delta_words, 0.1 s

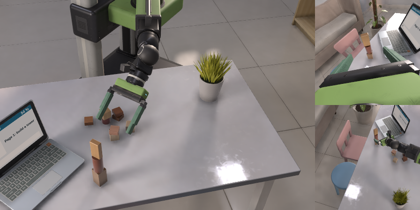R -119 917 885, -42 58 -70, -86 0 52, 110. Camera 1622, 2 68 73, 100 -3 0

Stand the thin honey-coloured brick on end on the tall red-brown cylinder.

done
